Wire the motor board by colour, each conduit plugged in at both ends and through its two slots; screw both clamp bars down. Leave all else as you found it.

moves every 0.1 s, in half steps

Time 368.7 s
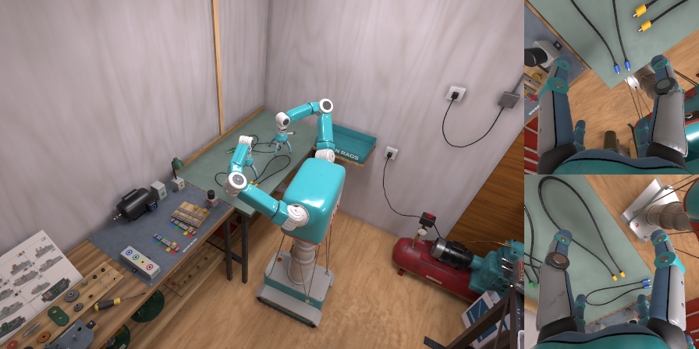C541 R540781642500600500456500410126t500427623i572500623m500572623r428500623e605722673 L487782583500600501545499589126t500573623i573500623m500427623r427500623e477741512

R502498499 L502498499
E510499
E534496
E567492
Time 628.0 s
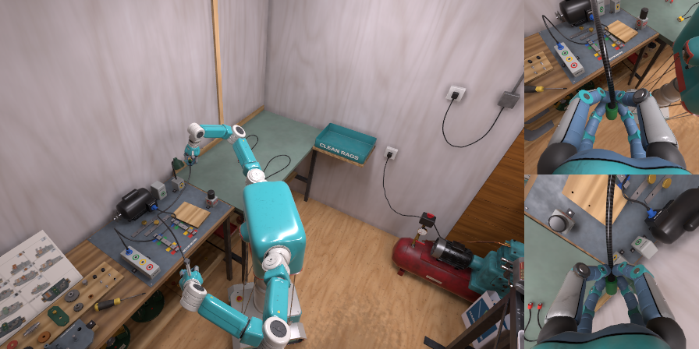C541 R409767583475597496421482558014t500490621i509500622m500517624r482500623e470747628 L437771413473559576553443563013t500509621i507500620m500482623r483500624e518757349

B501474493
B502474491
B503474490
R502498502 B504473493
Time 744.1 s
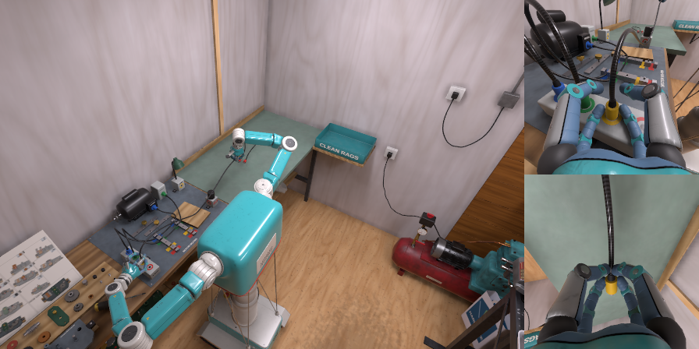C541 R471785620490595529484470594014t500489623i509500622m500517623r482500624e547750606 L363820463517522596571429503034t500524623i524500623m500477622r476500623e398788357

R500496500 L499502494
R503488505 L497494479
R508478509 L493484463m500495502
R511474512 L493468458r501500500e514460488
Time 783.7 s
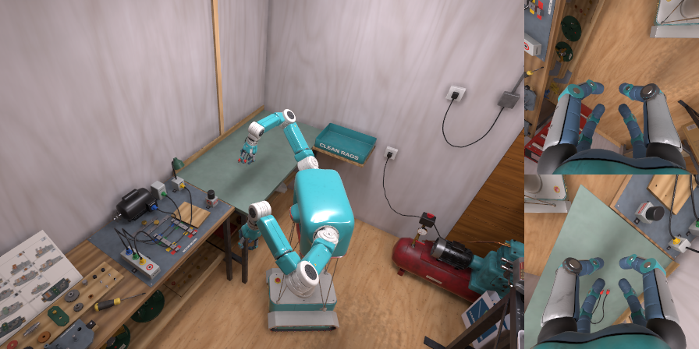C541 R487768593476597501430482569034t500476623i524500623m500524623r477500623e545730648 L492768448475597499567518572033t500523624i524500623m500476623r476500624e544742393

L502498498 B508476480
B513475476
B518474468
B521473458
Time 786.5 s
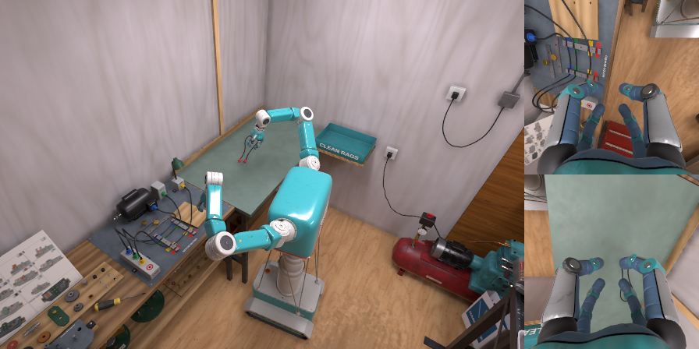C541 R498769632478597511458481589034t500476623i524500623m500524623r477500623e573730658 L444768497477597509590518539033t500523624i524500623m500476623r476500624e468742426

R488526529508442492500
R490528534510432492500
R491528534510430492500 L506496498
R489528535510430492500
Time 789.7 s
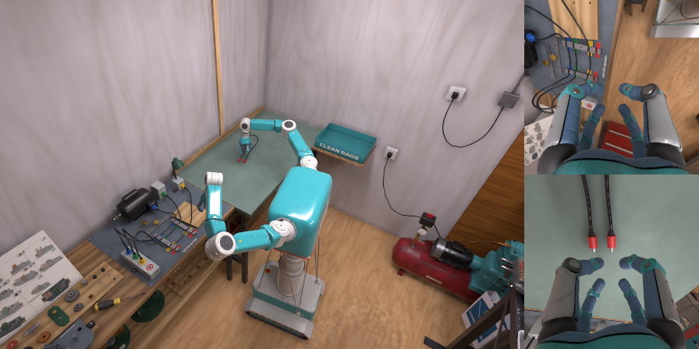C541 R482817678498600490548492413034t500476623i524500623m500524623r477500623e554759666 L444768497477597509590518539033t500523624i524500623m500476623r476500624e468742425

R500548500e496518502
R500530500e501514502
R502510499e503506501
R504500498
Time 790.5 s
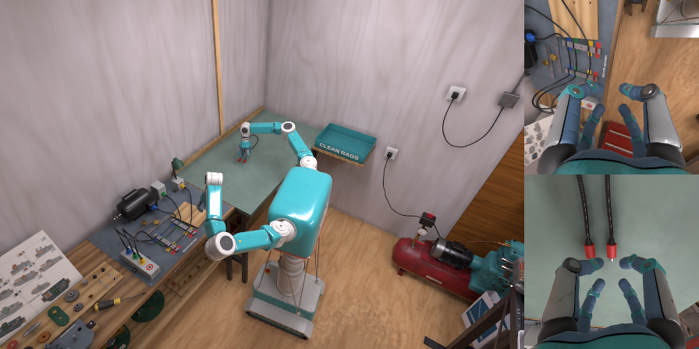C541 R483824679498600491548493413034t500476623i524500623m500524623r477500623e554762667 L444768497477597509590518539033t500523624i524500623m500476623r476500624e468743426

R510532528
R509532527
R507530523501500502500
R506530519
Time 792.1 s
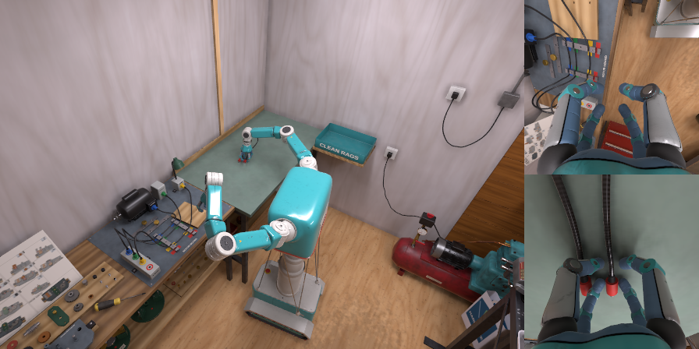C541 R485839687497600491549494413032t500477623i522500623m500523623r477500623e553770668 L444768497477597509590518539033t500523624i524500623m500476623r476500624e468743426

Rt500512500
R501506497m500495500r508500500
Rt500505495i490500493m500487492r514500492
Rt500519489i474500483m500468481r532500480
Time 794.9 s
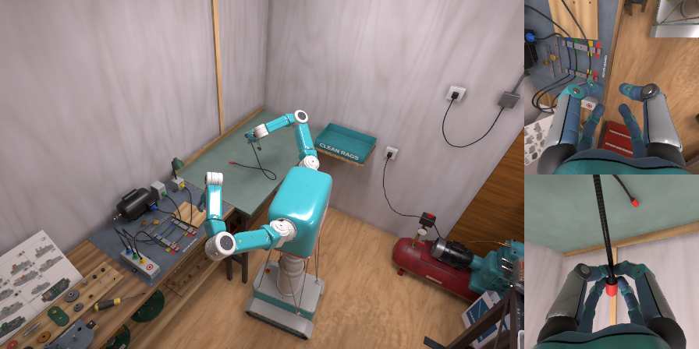C541 R491769655468565569418445514013t500491622i511500622m500518624r483500624e567738662 L444768497477597509590518539033t500523624i524500623m500476623r476500624e468743426

R510414461502542566500e492468480
R512406462505524563500e505472485
R513396464506502556500e525478492
R511388465510480550500e545486499
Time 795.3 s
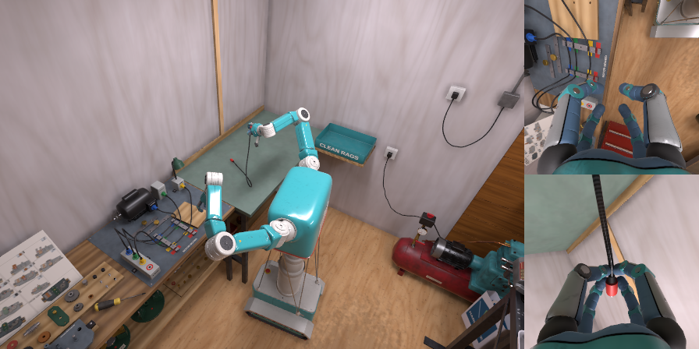C541 R493747646450544575453414519013t500491622i511500622m500518624r483500624e568732658 L444768497477597509590518539033t500523624i524500623m500476623r476500624e468742426

R512382467515466546500e561496505
R513380469517462545500e566504507
R514384470515462546500
R511394474512466545500
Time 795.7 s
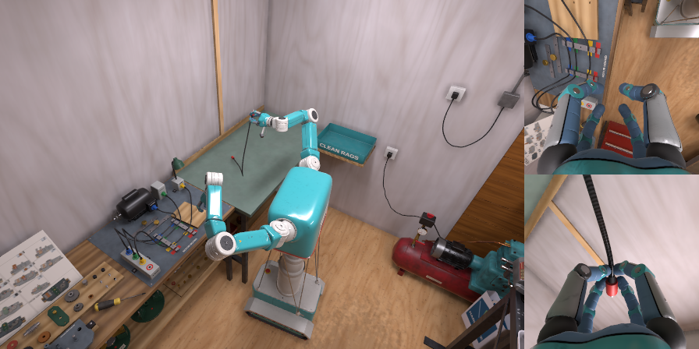C541 R495721639421514560483401500013t500491622i511500622m500518624r483500624e582732660 L444768497477597509590518539033t500523624i524500623m500476623r476500624e468743426

R506432484508478529500
R502474495505492511500
R499496498
hold
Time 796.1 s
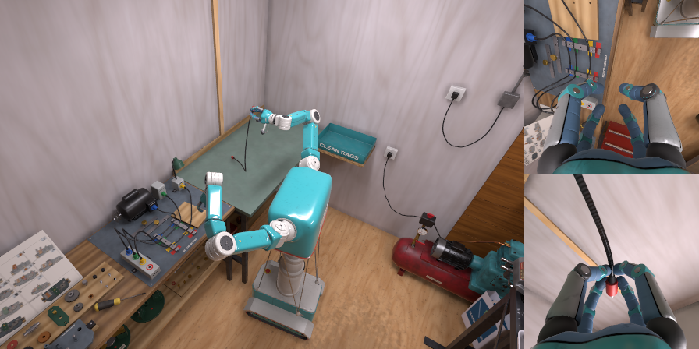C541 R495716638416505555492400496014t500491622i511500622m500518624r483500624e585734661 L444768497477597509590518539033t500523624i524500623m500476623r476500624e468743426

hold
hold
hold
R502500499
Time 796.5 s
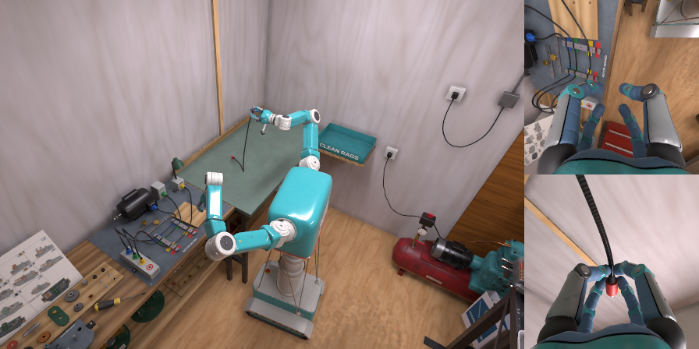C541 R495716638416505555492400496014t500491622i511500622m500518624r483500624e585734661 L444768497477597509590518539033t500523624i524500623m500476623r476500624e468743426

hold
hold
hold
hold
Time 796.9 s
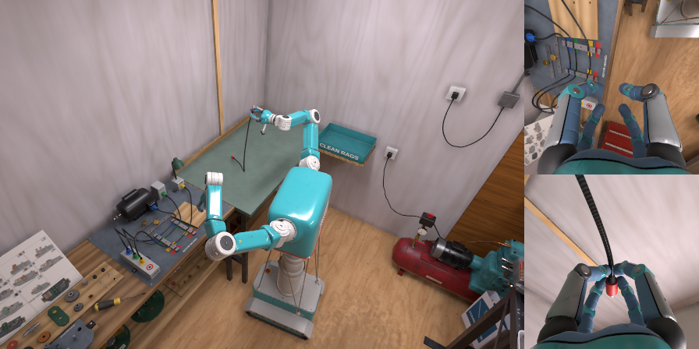C541 R495716638417505555492400496014t500491622i511500622m500518624r483500624e585734661 L444768497477597509590518539033t500523624i524500623m500476623r476500624e468743426

hold
hold
hold
R503460492499490524500
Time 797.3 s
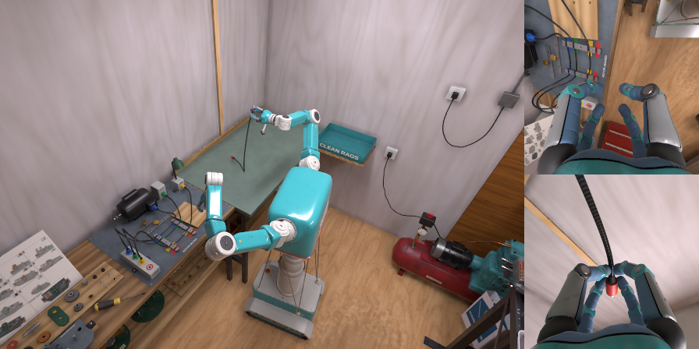C541 R495716638417505555492400496014t500491622i511500622m500518624r483500624e585734661 L444768497477597509590518539033t500523624i524500623m500476623r476500624e468743426

R505424487499480548500
R508416488495480561500
R504422490491482562500
R501428491489484563500
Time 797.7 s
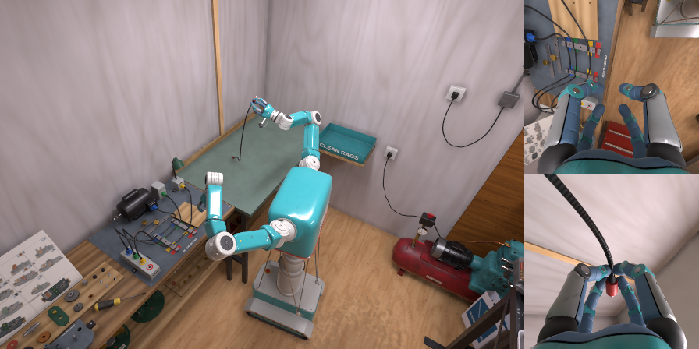C541 R495697635416466543538408503014t500491622i511500622m500518624r483500624e588737662 L444768497477597509590518539033t500523624i524500623m500476623r476500624e468743426

R501432493487486562500e479498502
R501434493487488553500
R501438493492490542500
R501448497495496524500
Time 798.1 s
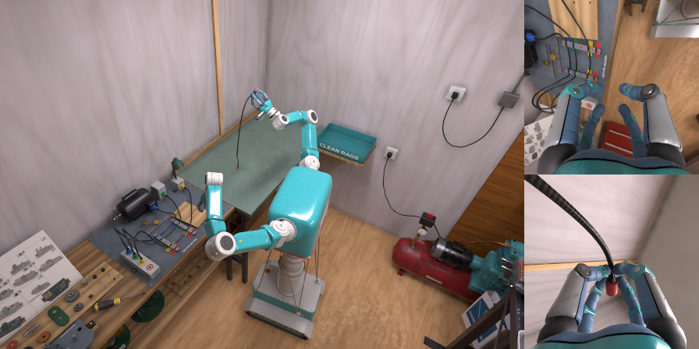C541 R495683634430441540568428514014t500491622i511500622m500518624r483500624e582736662 L444768497477597509590518539033t500523624i524500623m500476623r476500624e468742425

R502452499498498510500
R504452498
R504454498
R502462499
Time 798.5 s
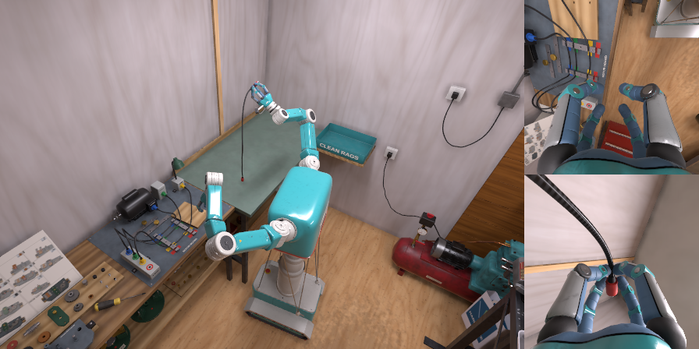C541 R496674634431440540569429515014t500490622i510500622m500518624r483500624e579734661 L444768497477597509590518539033t500523624i524500623m500476623r476500624e468742425

R502468499
R504474498
R504478498e501490493
R502480499
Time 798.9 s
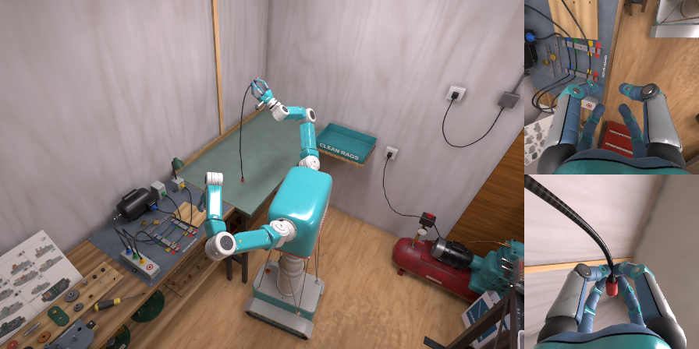C541 R496668634431440540569429514014t500490622i510500622m500518624r483500624e578732660 L444768497477597509590518539033t500523624i524500623m500476623r476500624e468742425

R502480499
R502480499
R502480499
R504478498
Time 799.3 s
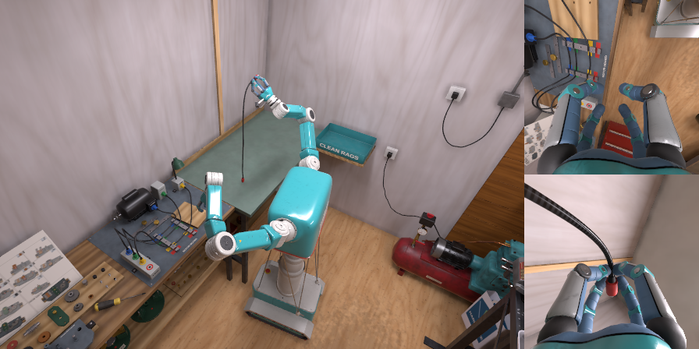C541 R496665634430440540569429514014t500490622i510500622m500518624r483500624e577731659 L444768497477597509590518539033t500523624i524500623m500476623r476500624e468742426

R504474498
R502462499
R502452499
R502464499501500502500
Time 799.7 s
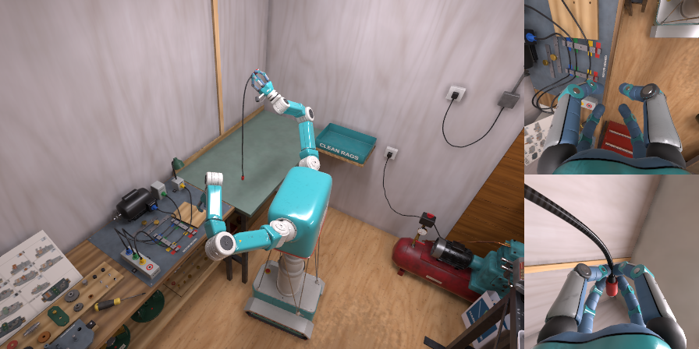C541 R496657634430440540569429514014t500491622i510500622m500518624r483500624e575728657 L444768497477597509590518539033t500523624i524500623m500476623r476500624e468742426

R501484497
hold
hold
hold
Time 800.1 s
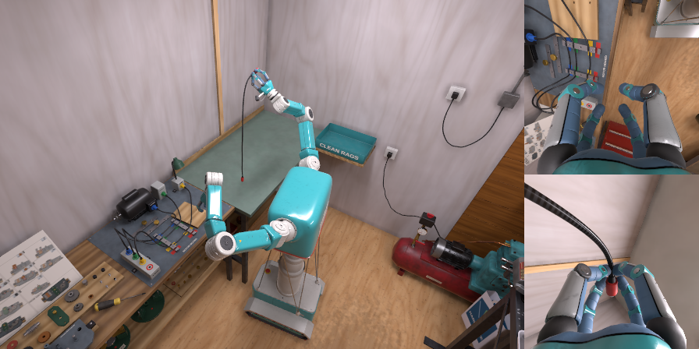C541 R496656634431440540569430514014t500491622i509500622m500518624r483500624e574728656 L444768497477597509590518539033t500523624i524500623m500476623r476500624e468742426

hold
hold
R504496500
hold
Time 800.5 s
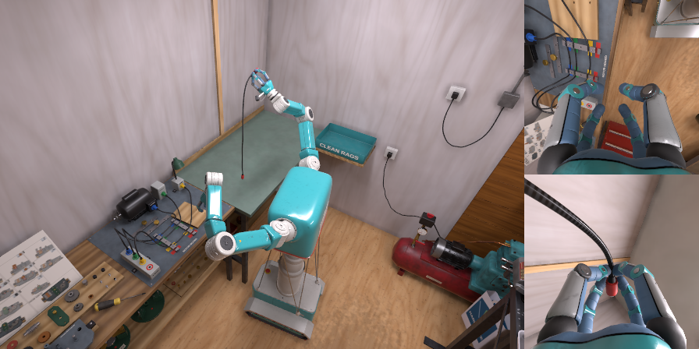C541 R496656634431440540569429514013t500491621i509500622m500518624r483500624e574728657 L444768497477597509590518539033t500523624i524500623m500476623r476500624e468742425

hold
hold
hold
hold
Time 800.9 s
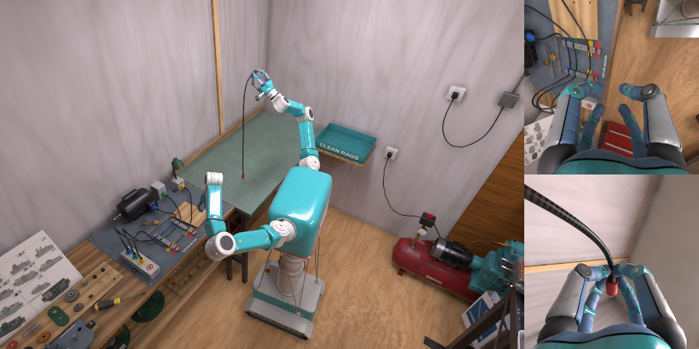C541 R496656634431440540569430514013t500491621i509500622m500518624r483500624e574728657 L444768497477597509590518539033t500523624i524500623m500476623r476500624e468742425

hold
hold
hold
Rt500520486
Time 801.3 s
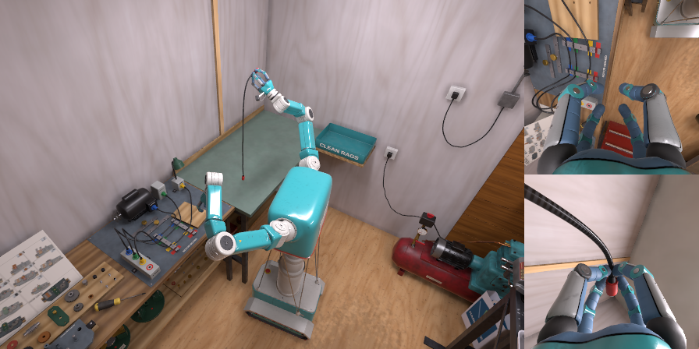C541 R496656634431440540570430514013t500491621i509500622m500518624r483500624e574728657 L444768497477597509590518539033t500523624i524500623m500476623r476500624e468742425

hold
hold
hold
hold
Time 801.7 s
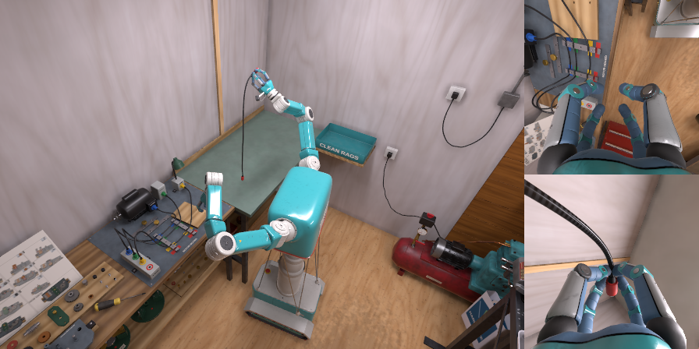C541 R496656634431440540570430514013t500491621i509500622m500518624r483500624e574728657 L444768497477597509590518539033t500523624i524500623m500476623r476500624e468742425

hold
hold
hold
hold
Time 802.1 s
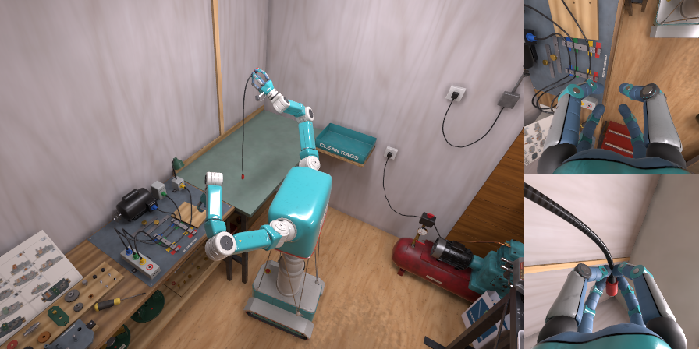C541 R496656634431440540570430514013t500491621i508500621m500518624r483500624e574728657 L444768497477597509590518539033t500523624i524500623m500476623r476500624e468742425

hold
hold
hold
hold
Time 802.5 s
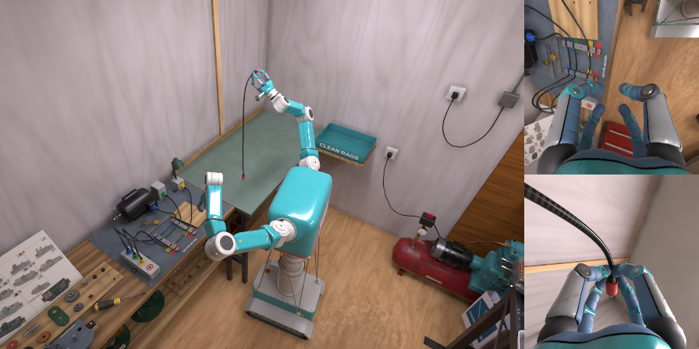C541 R496656634431440540570430514013t500491621i508500621m500518624r483500624e574728657 L444768497477597509590518539033t500523624i524500623m500476623r476500624e468742425

hold
hold
hold
hold
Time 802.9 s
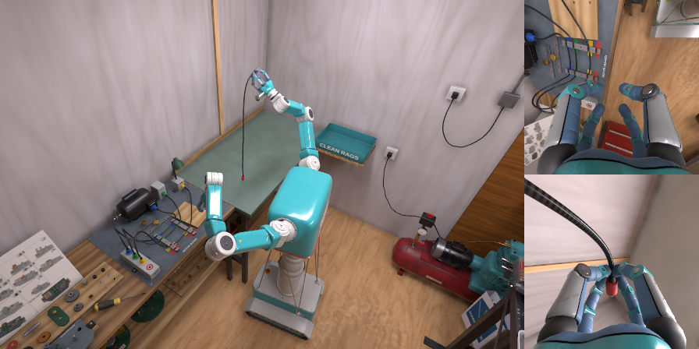C541 R496656634431440540570430514013t500491621i508500621m500518624r483500624e574728657 L444768497477597509590518539033t500523624i524500623m500476623r476500624e468742425

hold
R501498497499498498500 L504500505502500499500
R492500490499488492500 L515518535512500493500t500504500i504500500m500496500r496500500
R484500483498478486500 L524538568524500486500
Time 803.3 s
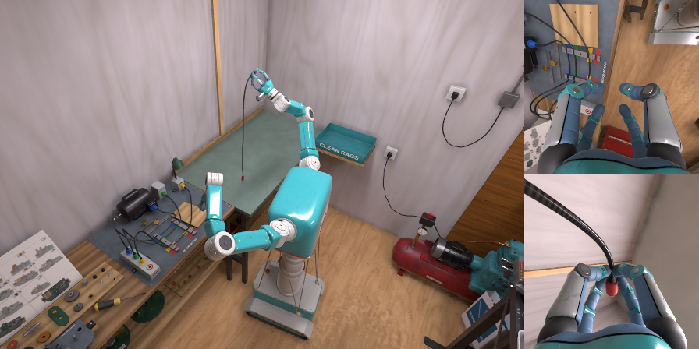C541 R494656632426443536565427519013t500491621i509500621m500518624r483500624e574728657 L446771502481597516591512540036t500525624i525500623m500475623r475500624e468743426

R481502480499474483500e513496499 L530548583528500484500
R483500479499472481500 L531548585530500483500
R484500476499470481500 L533548584530502483500
R482500477497470482500 L531548585530502483500
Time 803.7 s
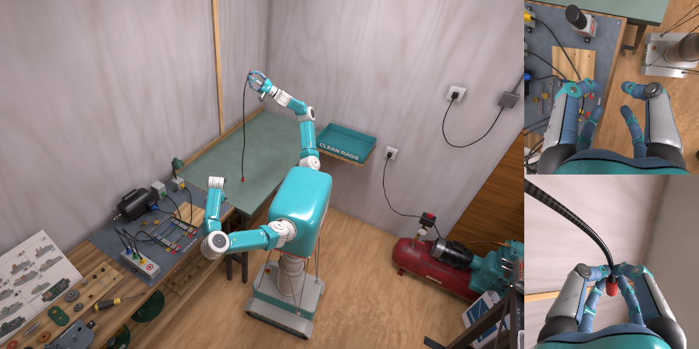C541 R490657628414453521551420531013t500491621i509500622m500518624r483500624e576727656 L452781519492594534591494540041t500527624i527500623m500473623r472500624e462749431

R478502479497472482500 L528548584530500483500e477530523
R480502478499472481500 L530548583529500481500
R482500477499472483500 L532548582529500481500
R481500480498472484500 L530548583530500483500
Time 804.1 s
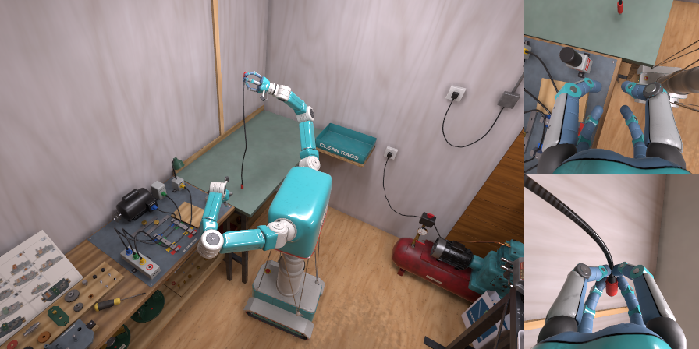C541 R484659622405468499529414542013t500491621i509500622m500518624r483500624e575726655 L459793541506583556589470536041t500527624i528500623m500473623r472500624e456757438

R479502481499472481500 L530548583530502483500
R479500481499472481500 L531548585529502481500
R481500480497472482500 L531548585529500481500e478558546
R481502480497472482500 L530548583530500483500e483560548
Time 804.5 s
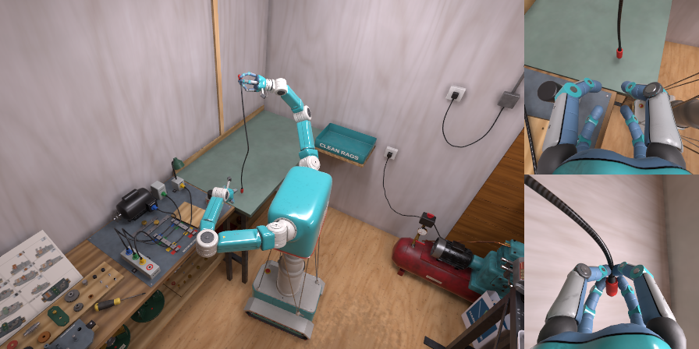C541 R480660618404480482509412547013t500491621i509500622m500518624r483500624e570725654 L465803558516569570584453527041t500527624i528500623m500473623r472500624e450769448

R485506485498478486500 L530548583530500483500
R492512490501486491500 L530546576527500482500
R498516501 L519526546518500490500
R505518507499498498500 L508506514
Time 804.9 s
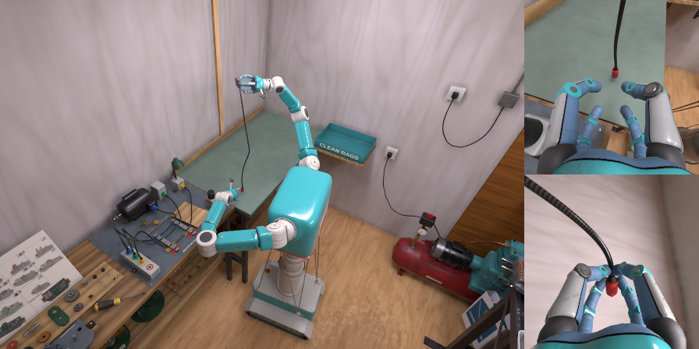C541 R477664617405487470497412548014t500491621i509500622m500518624r483500624e567726654 L471812574523553582578440517041t500527624i528500623m500473623r472500624e449783458

R509518511
R510516518
R510518528e523516514
R512518534e523518514
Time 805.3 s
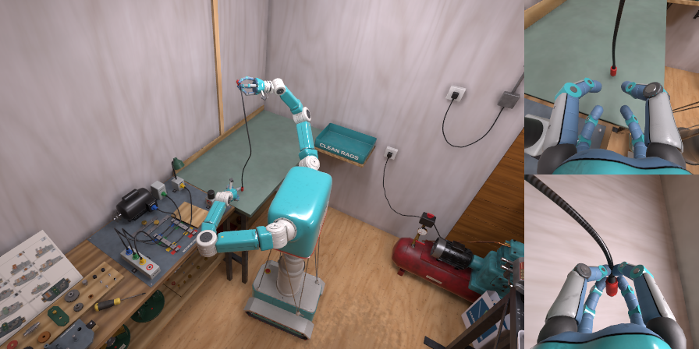C541 R479668622405488470496412548014t500491621i509500622m500518624r483500624e571729657 L471812574522553582578440517041t500527624i528500623m500473623r472500624e449783458

R514514540e521522515
R514514544e521522515
R514514544
R514514540
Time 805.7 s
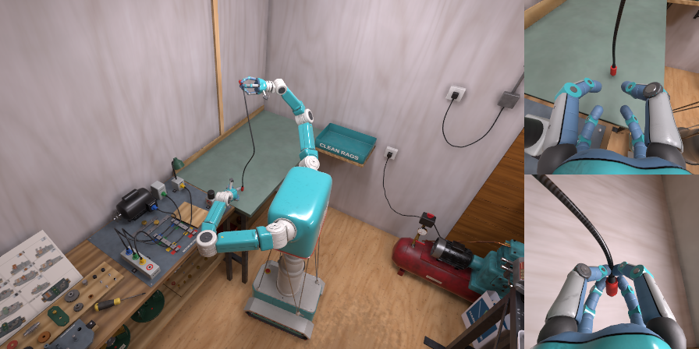C541 R481672631405488470496412548014t500491621i509500622m500518624r483500624e575734660 L471812574522553582578440517041t500527624i528500623m500473623r472500624e449783458

R510506524
R504500509
hold
R502498499
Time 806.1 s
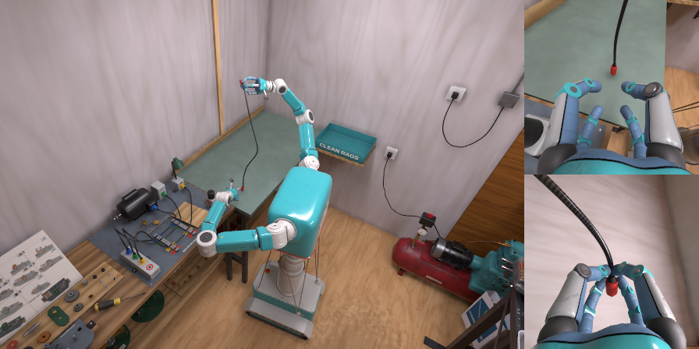C541 R482673633405488470496412548014t500491621i509500622m500518624r483500624e576735661 L471812573522553582578440517041t500527624i528500623m500473623r472500624e449783458

hold
hold
hold
hold
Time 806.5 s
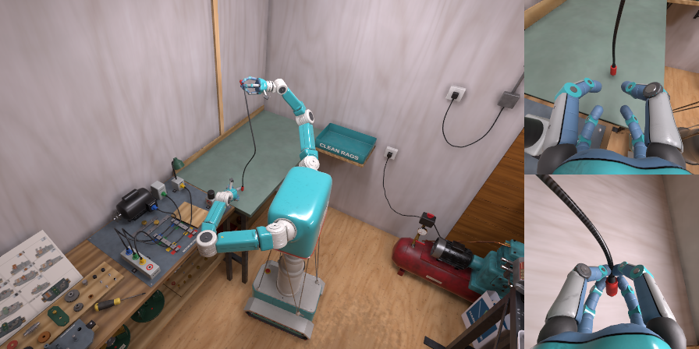C541 R482673634405488470496412548014t500491621i509500622m500518624r483500624e576735662 L471812573522553582578440517041t500527624i528500623m500473623r472500624e449783458

hold
hold
R501496497
hold
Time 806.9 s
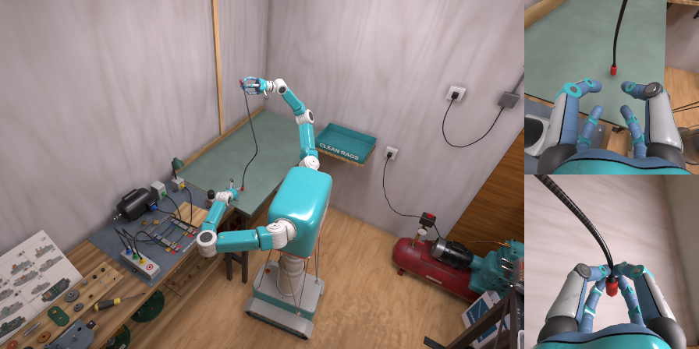C541 R482673633405488470496412548014t500491621i509500622m500518624r483500624e576735661 L471812573522553582578440517041t500527624i528500623m500473623r472500624e449783458

hold
hold
hold
hold
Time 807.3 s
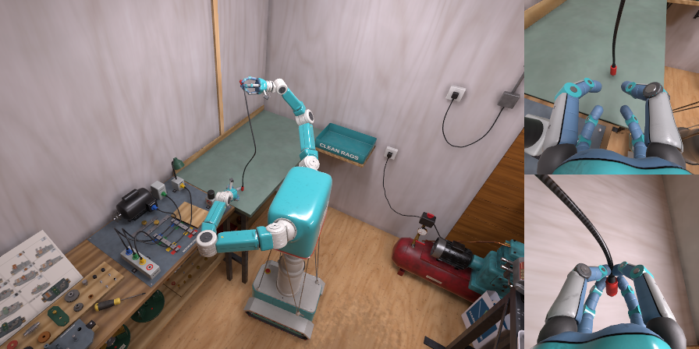C541 R482673633405488470496412548014t500490621i509500622m500518624r483500624e576735661 L471812573522553582578440517041t500527624i528500623m500473623r472500624e449783458

hold
hold
hold
hold
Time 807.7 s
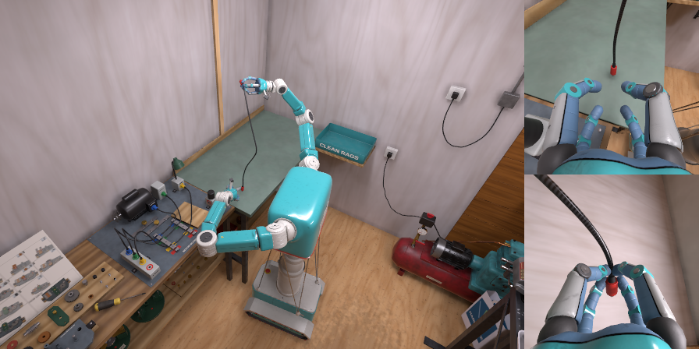C541 R482673633405488470496412548014t500490622i509500622m500518624r483500624e576735661 L471812573522553582578440517041t500527624i528500623m500473623r472500624e449783458

hold
hold
L512514530509496501500
L526532556519492503500
